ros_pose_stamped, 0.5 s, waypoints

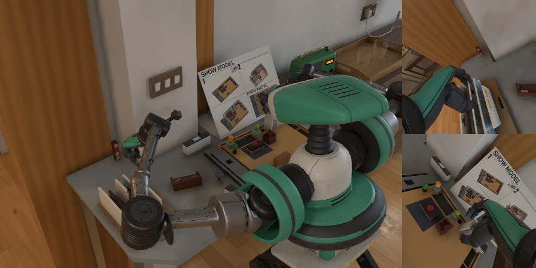R 498 -329 146, 0 -1 -100, 94 34 -1, 48, tips 15 15 124, 23 79 125, 6 78 125, -10 41 66, -21 40 59. L 524 280 204, 0 0 -100, -98 -18 0, 42, tips 15 -18 124, 24 -75 125, 6 -75 125, -10 -40 66, -21 -39 60. Base. Camera -405 777 1070, 63 -50 -59, -63 -77 -1
right_pose: {position: {x: 0.4982, y: -0.3294, z: 0.1457}, orientation: {x: 0.575, y: 0.818, z: -0.007, w: 0.002}}
right_gripper: {position: 0.0485}
right_thumb: {thumb_x: 0.0150, thumb_y: 0.0150, thumb_z: 0.1245}
right_index: {index_x: 0.0235, index_y: 0.0785, index_z: 0.1251}
right_middle: {middle_x: 0.0060, middle_y: 0.0785, middle_z: 0.1251}
right_ring: {ring_x: -0.0102, ring_y: 0.0407, ring_z: 0.0662}
right_little: {little_x: -0.0211, little_y: 0.0396, little_z: 0.0592}
left_pose: {position: {x: 0.5242, y: 0.2800, z: 0.2037}, orientation: {x: 0.769, y: -0.639, z: -0.001, w: 0.002}}
left_gripper: {position: 0.0418}
left_thumb: {thumb_x: 0.0150, thumb_y: -0.0185, thumb_z: 0.1243}
left_index: {index_x: 0.0238, index_y: -0.0750, index_z: 0.1252}
left_middle: {middle_x: 0.0063, middle_y: -0.0755, middle_z: 0.1255}
left_ring: {ring_x: -0.0097, ring_y: -0.0399, ring_z: 0.0659}
left_little: {little_x: -0.0214, little_y: -0.0389, little_z: 0.0597}
base: {forward: 0.0000, left: 0.0000, turn_left: 0.000}

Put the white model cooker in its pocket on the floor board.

right_pose: {position: {x: 0.4295, y: -0.1694, z: 0.1209}, orientation: {x: 0.325, y: 0.946, z: -0.003, w: 0.002}}
right_thumb: {thumb_x: 0.0152, thumb_y: 0.0148, thumb_z: 0.1245}
right_index: {index_x: 0.0235, index_y: 0.0787, index_z: 0.1251}
right_middle: {middle_x: 0.0060, middle_y: 0.0780, middle_z: 0.1251}
right_little: {little_x: -0.0208, little_y: 0.0396, little_z: 0.0592}
left_pose: {position: {x: 0.5242, y: 0.2802, z: 0.2037}, orientation: {x: 0.769, y: -0.639, z: -0.001, w: 0.002}}
left_gripper: {position: 0.0425}
left_thumb: {thumb_x: 0.0150, thumb_y: -0.0186, thumb_z: 0.1243}
left_ring: {ring_x: -0.0098, ring_y: -0.0399, ring_z: 0.0660}
left_little: {little_x: -0.0212, little_y: -0.0389, little_z: 0.0597}
base: {forward: 0.0000, left: 0.0001, turn_left: 0.000}
